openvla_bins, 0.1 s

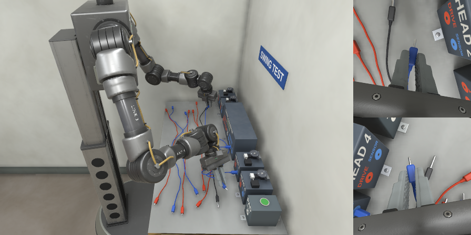R 184 263 901, 32 95 4, -87 30 -40, 11. L 206 -80 1410, 21 62 76, 84 28 -47, 11. Base. Camera 1590, -3 -83 -56

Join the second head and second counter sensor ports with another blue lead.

128 120 139 128 116 121 0 127 127 127 127 139 137 0 128 128 128
